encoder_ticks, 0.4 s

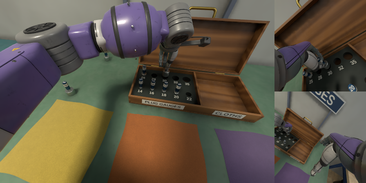R joints 45 119 29 102 -64 87 -156, 390 -352 402, 0 0 -100, 100 0 0, 96, tips 15 -12 123, 21 106 124, 4 106 125, -13 107 122. L joints 119 12 -83 87 51 -85 74, 603 -55 92, 2 -1 -100, -100 0 -2, 6, tips 15 -37 124, 22 -60 125, 4 -54 125, -13 -52 122. Torso joints 358. Base. Head 9 49. Camera 184 12 385, 65 10 -75, 15 -99 0
2557,3397,2379,3205,1319,3040,273,96,15,-12,123,21,106,124,4,106,125,-13,107,122,3396,2185,1099,3032,2623,1087,2893,6,15,-37,124,22,-60,125,4,-54,125,-13,-52,122,358,0,0,2048,2147,2602

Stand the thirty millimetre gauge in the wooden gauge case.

2557,3397,2379,3206,1319,3040,273,96,15,-12,123,21,106,124,4,106,125,-13,107,122,3396,2186,1094,3033,2623,1091,2896,0,18,-54,118,20,-47,120,5,-51,122,-13,-52,122,359,0,0,2048,2147,2602
